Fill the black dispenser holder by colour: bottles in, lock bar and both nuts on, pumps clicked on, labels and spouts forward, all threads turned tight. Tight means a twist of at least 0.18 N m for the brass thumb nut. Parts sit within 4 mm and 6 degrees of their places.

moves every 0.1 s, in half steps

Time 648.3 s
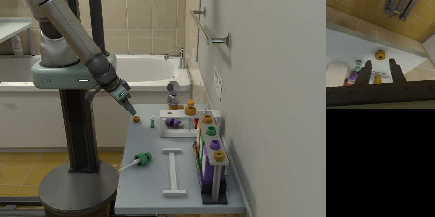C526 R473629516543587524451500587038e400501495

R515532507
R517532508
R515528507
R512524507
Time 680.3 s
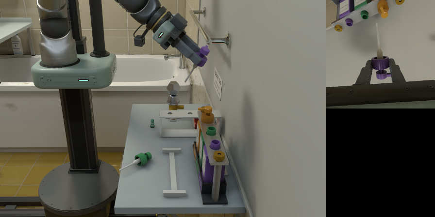C526 R527557451575563483529492595035e417486514

R529510413488486467500
R527528422489486466500
R527546432489484466500
R524562439488484467500
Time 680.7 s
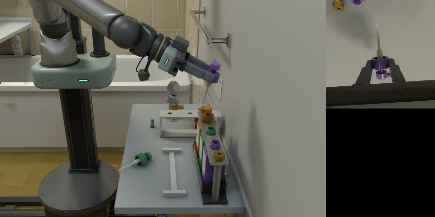C526 R533564431592539489514495599035e410510490

R522572448488486467500
R518576455490486471500
R511566470494490479500
R507550488496496489500
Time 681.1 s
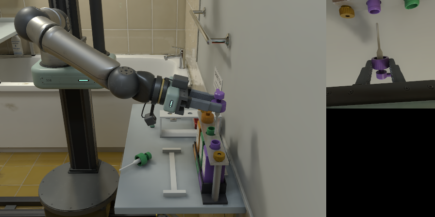C526 R536577423598521495506499600035e409541479

R503528497
hold
R500502503500500500500
hold
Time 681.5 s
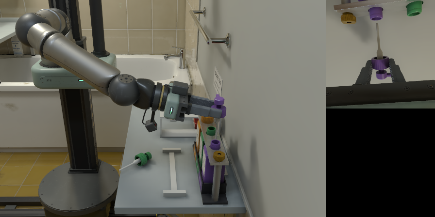C526 R537580423598519495505500600035e409545478

R500500500
hold
hold
R500518500
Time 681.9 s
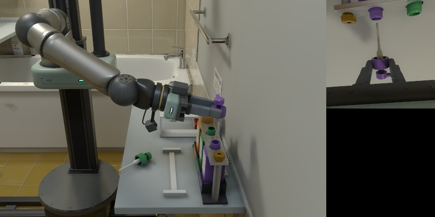C526 R537581423598519495505500600035e409545478

R500536500
R500548500
R500552500
R500552500
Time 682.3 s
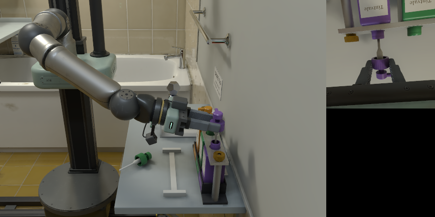C526 R537590423598519495505500600035e410552478

R500550500
R500542500
R500536500
R502530501e510508503
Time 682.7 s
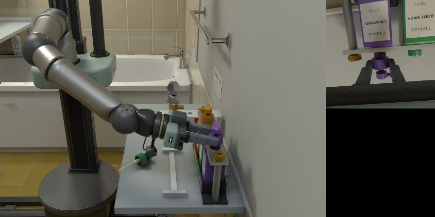C526 R536601423598519495505499600035e411559478

R502524501e512506502
R500512500e502506501
Re498506499
hold
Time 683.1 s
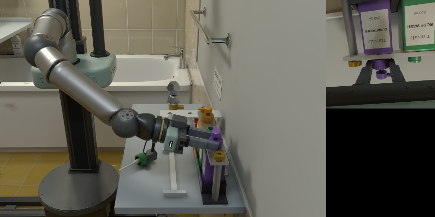C526 R537603423598519495505500600035e412560478

R500502500502500501500
hold
hold
R500500500500498500510
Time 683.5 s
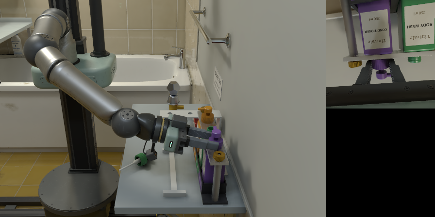C526 R537603423598520495505499600035e412560478

R500500500500500500507
hold
hold
hold
R499500504
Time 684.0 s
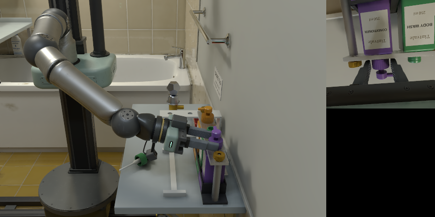C526 R537603423598520495505499600042e412560478

R501500508
R508498506
R516500503
R518500499
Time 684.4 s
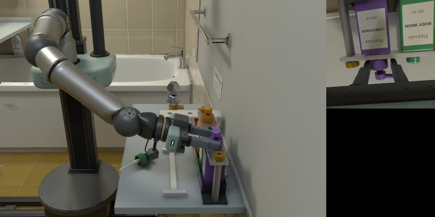C526 R538603424598520495505499600042e413560478

R515500497
R510500490
R501502483
R492502488
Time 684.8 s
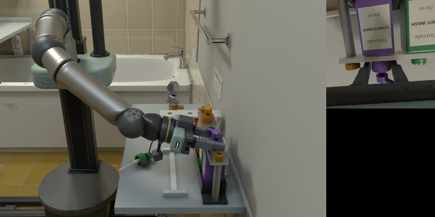C526 R540603422598520495505499600042e417561479

R484500497
R483498499
R484500500
R491500505
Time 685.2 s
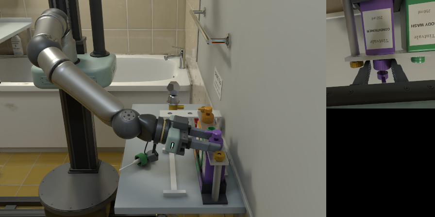C526 R537603421598520495505499600042e414561478

R497500510
hold
hold
hold
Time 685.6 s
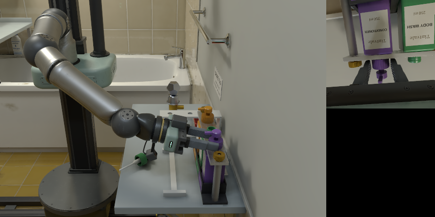C526 R537603423598520495505499600042e412560478

R500500500500498500460
R500500500500498500460
R500500500500500500465
hold
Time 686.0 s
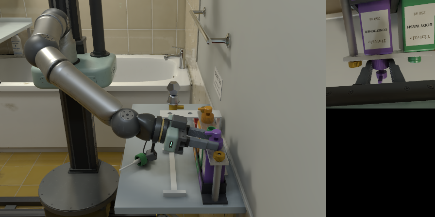C526 R537603423598520495505499600035e412560478

R500500500500502500500
R500500500500506500500
R500500500500508500500
hold
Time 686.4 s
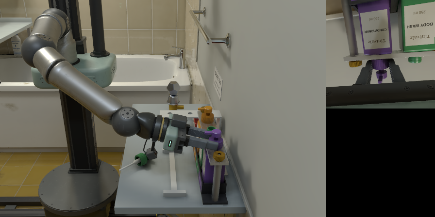C526 R537603423598520492508499600035e411560478

R500504500499500502500
R501510498499500504500
R503516500501500506500
R503520500501500506500
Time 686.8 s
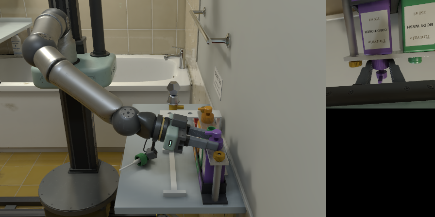C526 R537603423597521492508499600035e411560478

R503524500502500507500
R501526498501500508500
R503526500
hold
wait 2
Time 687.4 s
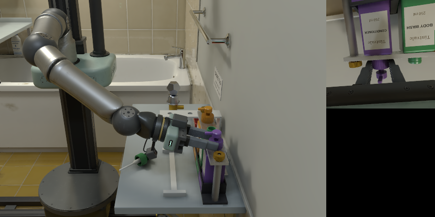C526 R537603423597521492508500600035e412560478

R501514498500500503500
R500504500500500497500
R500498500500500497500
R500494500500500497500
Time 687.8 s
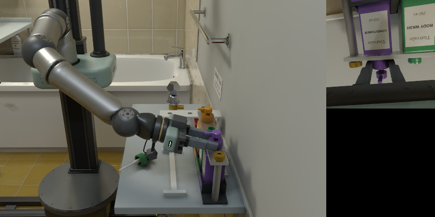C526 R537603423598520492508500600035e411561478

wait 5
R500492500
hold
hold
R500494500
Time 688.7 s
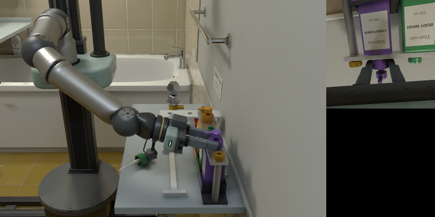C526 R537603423598520492508499600035e410560478

R500498500500500500519
hold
hold
hold
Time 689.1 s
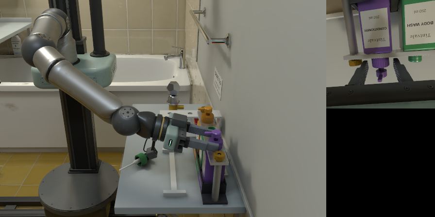C526 R537603423598520492508500600054e411560478

hold
hold
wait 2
R500502500
R500506500
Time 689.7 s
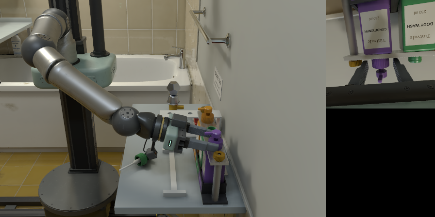C526 R537603423598520492508499600054e411560478

hold
hold
hold
R477496502
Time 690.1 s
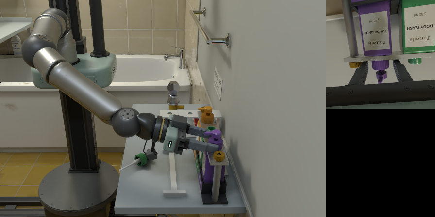C526 R537604423598520492508499600054e411561478

R457492506499500502500
R450496511494498511500
R459506518491494521500
R468514520489494527500
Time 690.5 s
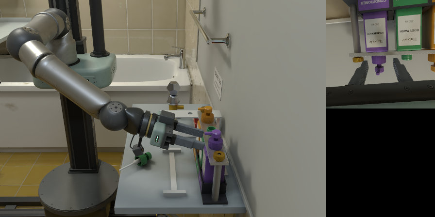C526 R527603425596527493506504600054e401553476

R472518521486492530500
R474518523484492533500
R475518521485492534500
R477518522485492534500
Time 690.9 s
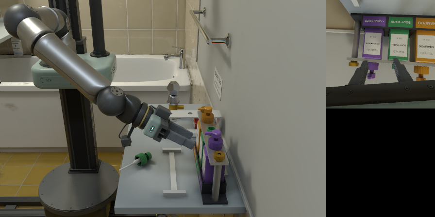C526 R521607430587549493498516599054e403537479

R474520523484492533500
R471520523484492533500
R472518521486492533500
R472518521486492533500
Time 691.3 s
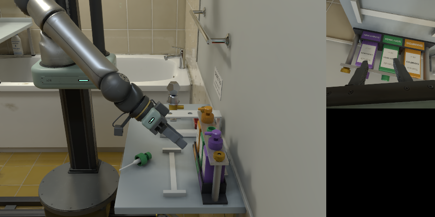C526 R515612435573567491487526596054e411522485

R470520522485492534492
R470520522485492534500
R470518522484492533500
R470518522484492533500
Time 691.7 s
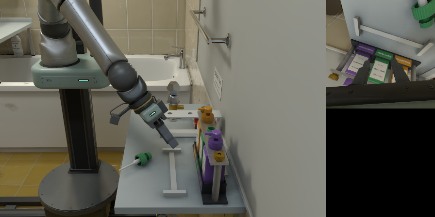C526 R509615439557581487476532591046e423511494

R470518522485492534500
R470518522485492534500
R468518520484492533500
R468518520485494531500
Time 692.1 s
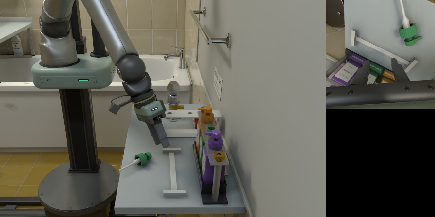C526 R501620444535591478460536584046e436504506

R468518523486494533500
R468516523485492534500
R470516522484492533500
R470518522484492533500e574514573
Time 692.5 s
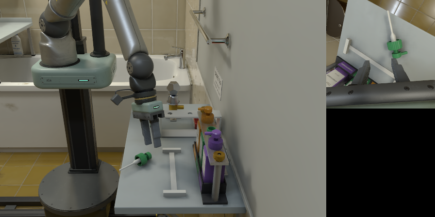C526 R494623449513594468447534578046e451503519

R468516520485492534500e573520575
R470514522486494533500
R472512519487494528500
R484510510491496518500
